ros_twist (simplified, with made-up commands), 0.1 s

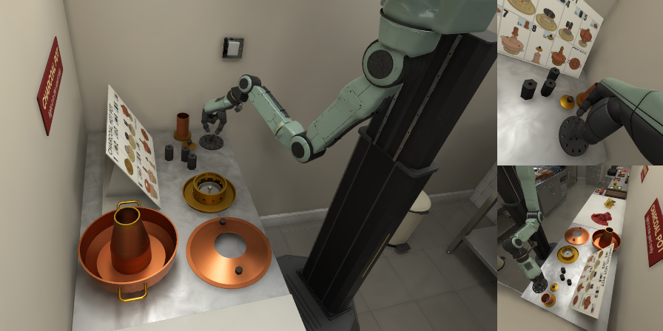R 273 -559 105, 0 1 -100, 74 -67 -1, 9, tips 19 36 148, 21 76 150, 8 52 90, -13 48 80. Camera 824 536 942, -44 -63 -63, -87 47 14

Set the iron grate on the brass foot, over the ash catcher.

twist: {linear: {x: -0.053, y: -0.109, z: -0.064}, angular: {x: 0.00, y: 0.00, z: 0.00}}
gripper: {position: 0.009}
thumb: {thumb_x: 0.000, thumb_y: 0.000, thumb_z: 0.000}
index: {index_x: 0.000, index_y: 0.000, index_z: 0.000}
middle: {middle_x: 0.000, middle_y: 0.000, middle_z: 0.000}
ring: {ring_x: 0.000, ring_y: 0.000, ring_z: 0.000}
